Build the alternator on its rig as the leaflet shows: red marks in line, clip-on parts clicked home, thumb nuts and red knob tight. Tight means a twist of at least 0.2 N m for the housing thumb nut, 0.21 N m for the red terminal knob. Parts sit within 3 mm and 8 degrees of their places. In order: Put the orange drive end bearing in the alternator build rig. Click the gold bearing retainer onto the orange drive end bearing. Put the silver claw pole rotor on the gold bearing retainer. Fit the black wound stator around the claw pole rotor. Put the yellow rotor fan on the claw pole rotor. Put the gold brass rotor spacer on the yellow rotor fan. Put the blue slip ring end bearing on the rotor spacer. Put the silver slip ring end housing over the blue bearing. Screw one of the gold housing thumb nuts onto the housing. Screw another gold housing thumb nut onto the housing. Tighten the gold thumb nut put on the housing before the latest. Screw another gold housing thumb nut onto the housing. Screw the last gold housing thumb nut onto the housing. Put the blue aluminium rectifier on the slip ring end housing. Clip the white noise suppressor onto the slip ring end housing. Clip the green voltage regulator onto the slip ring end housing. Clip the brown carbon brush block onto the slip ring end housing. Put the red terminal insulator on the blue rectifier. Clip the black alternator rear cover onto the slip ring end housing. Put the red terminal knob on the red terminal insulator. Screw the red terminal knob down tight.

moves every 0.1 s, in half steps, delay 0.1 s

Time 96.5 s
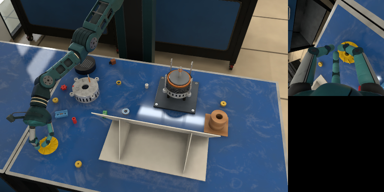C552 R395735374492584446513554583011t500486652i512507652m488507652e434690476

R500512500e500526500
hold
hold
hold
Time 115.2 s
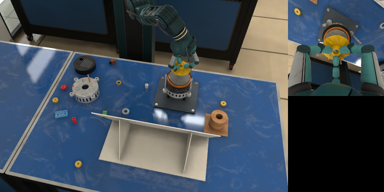C552 R537702445502600499405502531022t500481636i516509636m483510636e492670506

R500532500i493498496m507498496
R500532500i493498496m507498496
R500532500i493498496m507498496
R500530500i493498496m507498496
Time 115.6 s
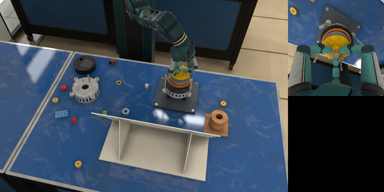C552 R537708445502600499405502531022t500481636i516509636m483510636e492671508

R499530502i493498496m507498496
R500520500i493498496m507498496
R500512500i493498496m507498496
Ri493498496m507498496
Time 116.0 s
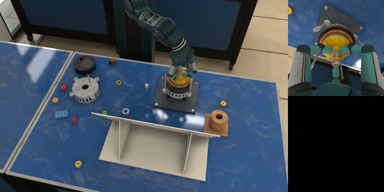C552 R537715445502600499405502531022t500481636i516509636m483510636e491672509

Ri493498496m507498496
Ri493498496m507498496
Ri493498496m507498496
Rt500504498i495498497m505499497
Rt500501499i498499499m502499499
Rt500499500i501500500m499500500
Rt500498500i501501500m499501500
Rt500498500i502501500m498501500
Rt500497500i503502500m497502500
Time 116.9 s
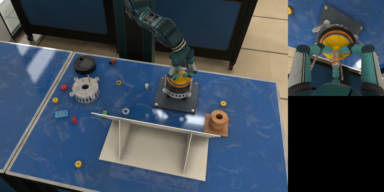C552 R537715445502600499405502531023t500480636i517510636m483510636e491672509

Rt500495500i505503500m495503500
hold
hold
hold
